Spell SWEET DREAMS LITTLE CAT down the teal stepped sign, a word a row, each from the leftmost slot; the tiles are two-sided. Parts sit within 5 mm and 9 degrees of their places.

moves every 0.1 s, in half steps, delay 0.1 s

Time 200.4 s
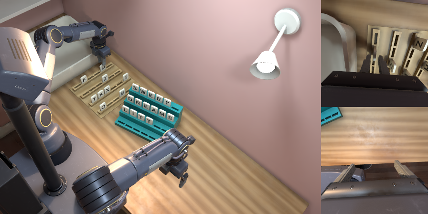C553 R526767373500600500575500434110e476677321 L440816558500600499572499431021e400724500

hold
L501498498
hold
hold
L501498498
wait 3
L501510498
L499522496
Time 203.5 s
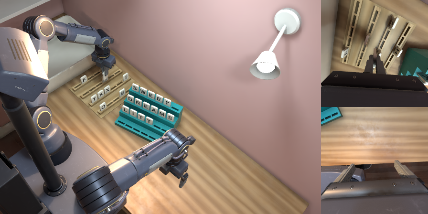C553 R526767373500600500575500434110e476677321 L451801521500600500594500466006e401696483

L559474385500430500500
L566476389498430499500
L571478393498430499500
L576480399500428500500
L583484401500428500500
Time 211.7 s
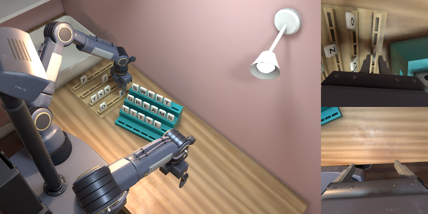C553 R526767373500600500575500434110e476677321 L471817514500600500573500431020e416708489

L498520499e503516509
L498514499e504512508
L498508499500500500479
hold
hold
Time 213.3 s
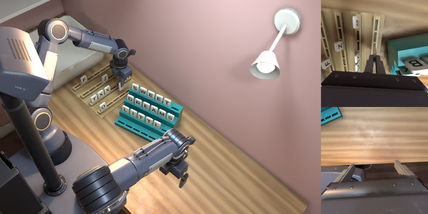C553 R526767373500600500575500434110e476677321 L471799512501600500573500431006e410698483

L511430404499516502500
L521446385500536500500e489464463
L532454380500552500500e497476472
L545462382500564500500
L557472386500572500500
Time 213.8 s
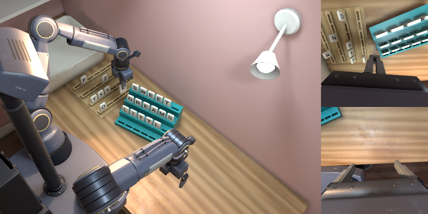C553 R526767373500600500575500434110e476677321 L477783487500600500551500414006e409689473

L571484393498576499500
L583494403498576499500
L597506418500574500500
L605518432500570500500
L614530441500564500500
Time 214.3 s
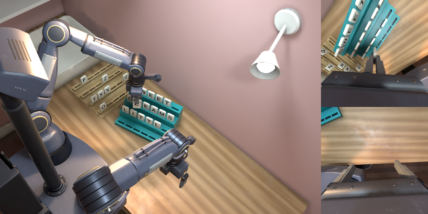C553 R526767373500600500575500434110e476677321 L498781463500600500486500401006e429696472

L614536456501552498500
L608548466501536498500e601576483
L591558480501518498500
L558574490
L528580497
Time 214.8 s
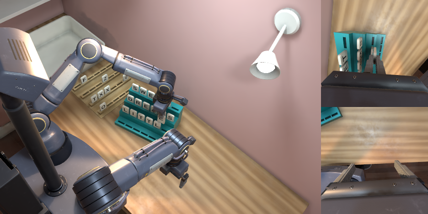C553 R526767373500600500575500434110e476677321 L526796453499600500453499412006e453714468

L506566502
L499544504
L497520501
hold
hold
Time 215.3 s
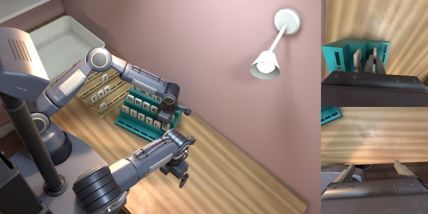C553 R526767372500600500575500434110e476677321 L527806453500600500454500411006e456719468

hold
hold
hold
L495498503
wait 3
L498500499
L498504499
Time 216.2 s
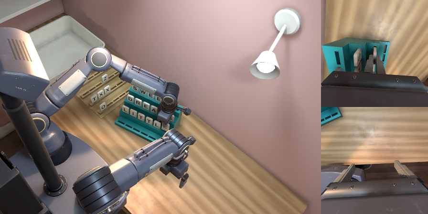C553 R526767372500600500575500434110e476677321 L527806454500600500454500411006e456719468

L499508497
L498510499
L498510499501502498500
L497510501
L498510499
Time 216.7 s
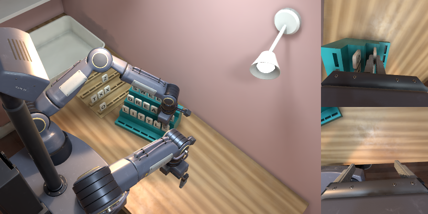C553 R526767373500600500575500434110e476677321 L527809454500600500453500412006e456720469

L498512499
L498510499
L498506499
L497502501500500500514
hold
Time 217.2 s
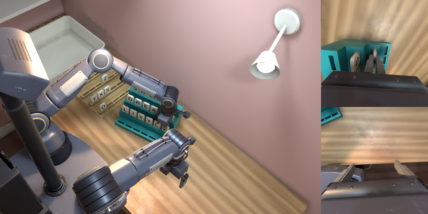C553 R526767372500600500575500434110e476677321 L527811454500600500453500412006e457721469

hold
hold
hold
hold
L496498499
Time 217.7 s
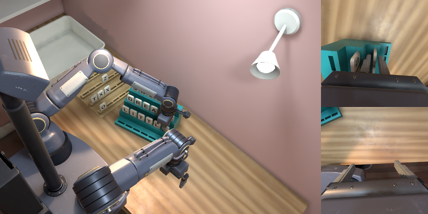C553 R526767373500600500575500434110e476677321 L527811454500600500453500412020e457721469

hold
L498498499
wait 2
L494482500
L488466504
L463458515500498500500
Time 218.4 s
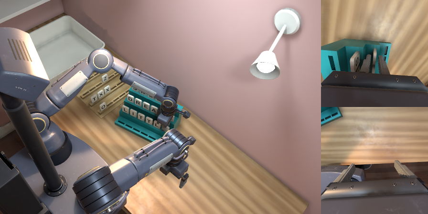C553 R526767373500600500575500434110e476677321 L527809454500600500453500412020e455719469

L434462528500496500500
L403472544498488499500e419450547
L383484554498478499500e404450548
L374494561499466502500e401450539
L373496565499458502500e400452528
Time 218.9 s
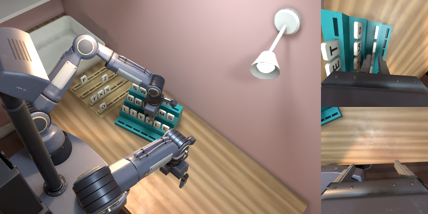C553 R526767373500600500575500434110e476677321 L506802463501600500463500407020e435706478

L374500570499452502500e398456521
L377504573500450500500
L383506573500452500500
L386506578500450500500
L384510582499450502500
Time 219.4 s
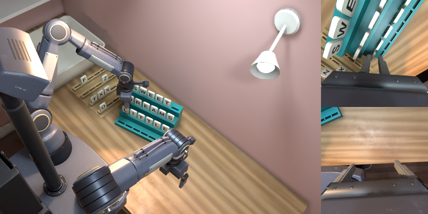C553 R526767373500600500575500434110e476677321 L475803481501600500505500400020e410696481

L387514585499450502500
L391516586500450500500
L392518590500450500500e437502506
L399520589500452500500e446510511
L402522592500454500500
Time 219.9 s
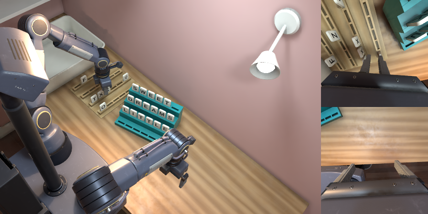C553 R526767373500600500575500434110e476677321 L446808504500600499548499412020e393695482

L403524594502458501500
L405528595501466503500
L415528590501476503500
L430524578500488500500
L450516555
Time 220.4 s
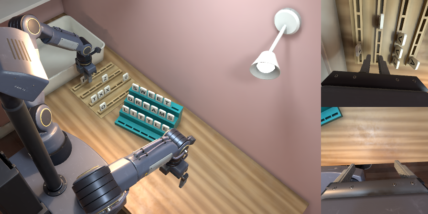C553 R526767373500600500575500434110e476677321 L423814527500600500572500430020e385702487

L470510534
L486504516502500501500
hold
hold
hold
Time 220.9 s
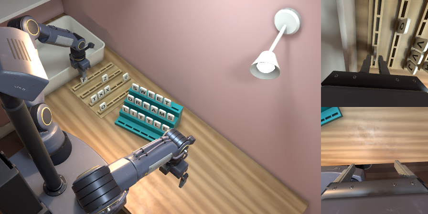C553 R526767373500600500575500434110e476677321 L417817534500600500572500431020e383704489

hold
hold
L501498496
hold
L501498496
hold
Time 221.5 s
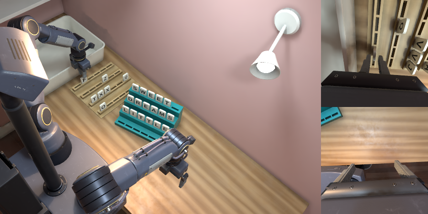C553 R526767373500600500575500434110e476677321 L418817534500600500572500431020e383704488

hold
L500510500
L500522500
L500530500
L498528499
L499524497
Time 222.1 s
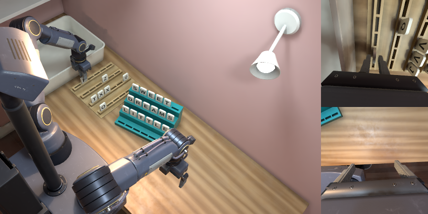C553 R526767373500600500575500434110e476677321 L418821534500600500572500431020e384707491

L499516497500500500479
hold
hold
hold
hold
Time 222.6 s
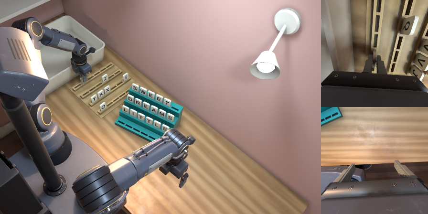C553 R526767373500600500575500434110e476677321 L418824534500600500572500431007e385708492

hold
L500496500
L500482500
L499464496e488482485
L503438484
L508422469500496500500
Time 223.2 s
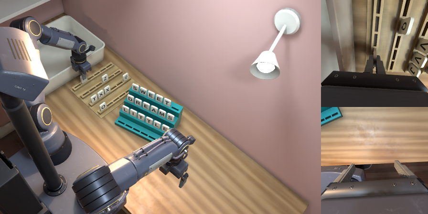C553 R526767373500600500575500434110e476677321 L418818533500600500572500431006e383704489

L525424437500482500500
L537444407500466500500
L548458394500442500500
L555468392498420499500
L560480396498408499500
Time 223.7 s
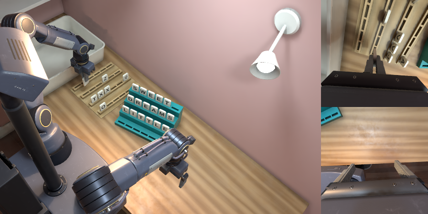C553 R526767373500600500575500434110e476677321 L428804511500600500593500464006e387689475

L563490401498408499500
L570498403500404500500e547482478
L575506409500404500500e558490485
L578518416498406499500
L583526420499406497500
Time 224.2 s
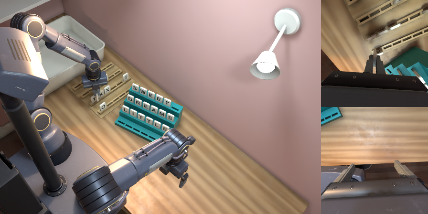C553 R526767373500600500575500434110e476677321 L447804488500600500589500545006e402685469

L586536425500412500500
L589542428500418500500
L585546440500440500500
L575542453501466498500
L553532467501484498500
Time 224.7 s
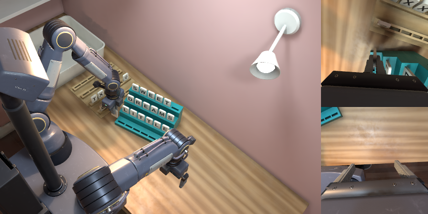C553 R526767373500600500575500434110e476677321 L469815472499600500549501587006e429690464

L532520479
L516510491
hold
L498498499
hold
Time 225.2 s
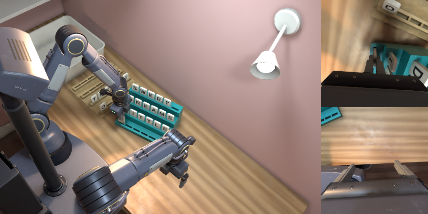C553 R526767373500600500575500434110e476677321 L473818469500600500546500589006e434692463

hold
hold
hold
L496500501
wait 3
L498500499
L498504499
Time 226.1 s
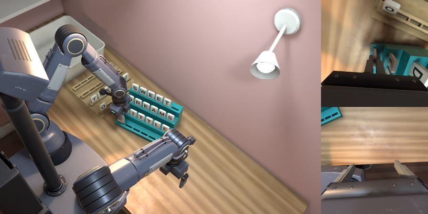C553 R526767373500600500575500434110e476677321 L473818469500600500546500589006e434692463

L498508499
L498510499
L498512499
L498512499
L498512499
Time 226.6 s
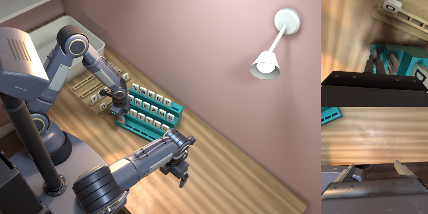C553 R526767373500600500575500434110e476677321 L473821469500600500546500589006e436693463

L498510499
L498508499
L498504499500500500514
L498502499
hold
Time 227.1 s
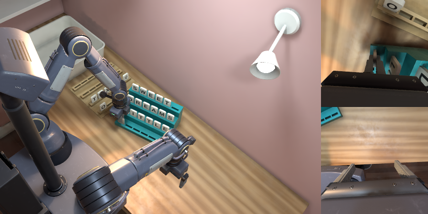C553 R526767373500600500575500434110e476677321 L473823469500600500546500589006e438695464

hold
hold
hold
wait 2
L497482501
L497466503
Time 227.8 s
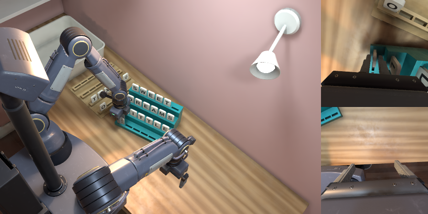C553 R526767373500600500575500434110e476677321 L473823469500600500546500589020e437694463

L489446507501506498500e451470503
L479440514500516500500
L468448525500542500500
L462466532500572500500
L460482533500596500500
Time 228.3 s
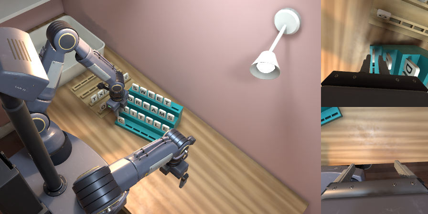C553 R526767373500600500575500434110e476677321 L468810473500600500564500577020e422688466

L458490532500606500500
L458498532500610500500
L460504533500610500500
L460510533500610500500e451520539
L460516533500610500500e453524539
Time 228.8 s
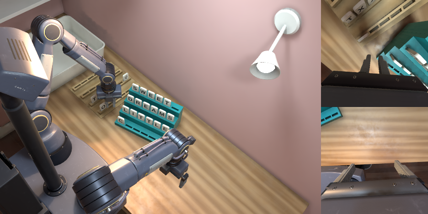C553 R526767373500600500575500434110e476677321 L458810482500600500600500494020e408690475

L460524533500598500500e461524535
L463526530502580501500e472522528
L469524523502550501500
L475518517500524500500
L487510508
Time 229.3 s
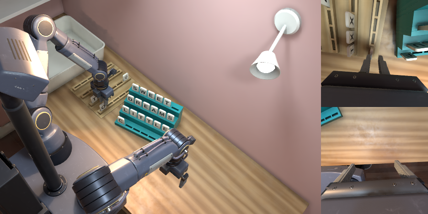C553 R526767373500600500575500434110e476677321 L449815489500600500573500432020e401695482

hold
L499500497
hold
L498502499
L498512499
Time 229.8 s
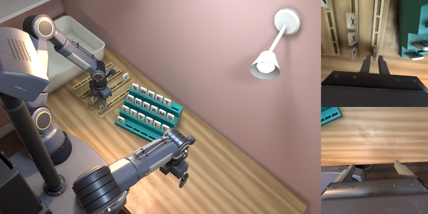C553 R526767373500600500575500434110e476677321 L448817490500600500573500431020e401696482

L499524497
L499534497
L499536497
L498530499
L498520499502500501479
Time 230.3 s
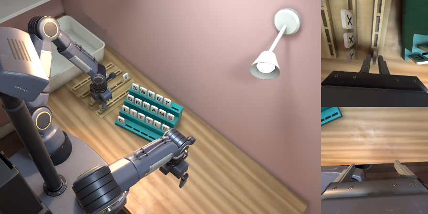C553 R526767373500600500575500434110e476677321 L448824490500600499573500431020e406700486

hold
hold
hold
hold
hold
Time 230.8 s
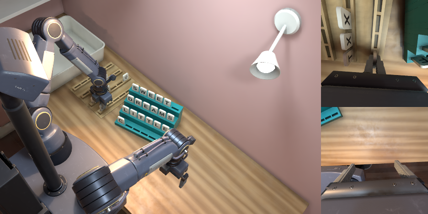C553 R526767373500600500575500434110e476677321 L448826490500600500573501431007e407701486

L498496499
L499480497
L501462496
L513438487500494500500
L529426476498484499500
L546430465500452500500
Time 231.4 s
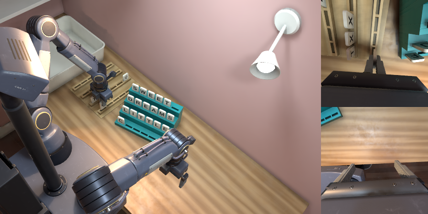C553 R526767373500600500575500434110e476677321 L451815488500600500576500435007e403694480

L554444457500416500500e525470462
L558458454500394500500
L558468454501386498500
L558476454501382498500
L558482454499380497500
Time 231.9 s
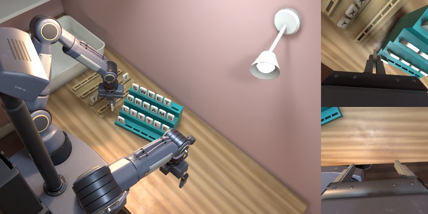C553 R526767373500600500575500434110e476677321 L466804477500600500598500518007e413687470

L557490456498382499500
L554498457500390500500e559496461
L554510457500412500500e562504466
L547526461501440498500e562514472
L535554472501466498500e566528486
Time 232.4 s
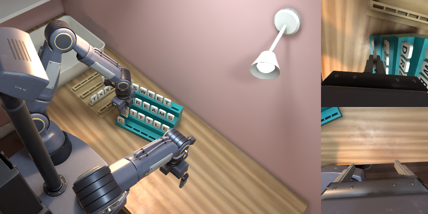C553 R526767373500600500575500434110e476677321 L480806466500600500552500586007e429688460

L518572485e563538502
L504568495e548536508
L499546497e532526506
L496522499e514514503
Le506506502
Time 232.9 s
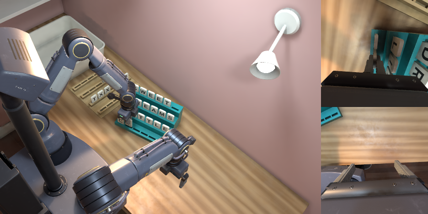C553 R526767373500600500575500434110e476677321 L483819464500600500547500588007e440695461

L498500499500500500500
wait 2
L497502501
L497506501
L497510501500498500500
L498510499
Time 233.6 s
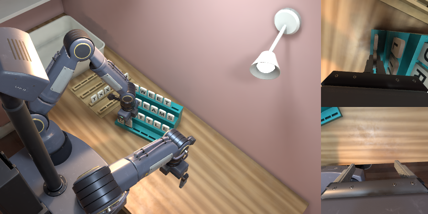C553 R526767373500600500575500434110e476677321 L483821464500600500547500588007e441696461

L499510497
L498510499
L498512499
L498510499
L498508499
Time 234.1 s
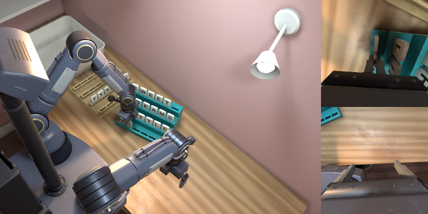C553 R526767373500600500575500434110e476677321 L482824464500600500546500589007e443698462

L498502499500500500514
L498500499
hold
hold
hold
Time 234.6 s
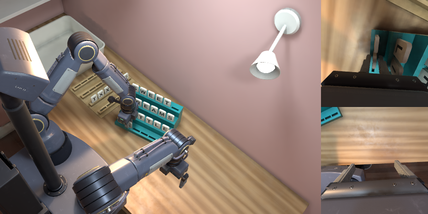C553 R526767373500600500575500434110e476677321 L483825464500600500546500589021e444698462

hold
L497482501
L496464501
L487442502
L472432503500506500500
L443440513500524500500
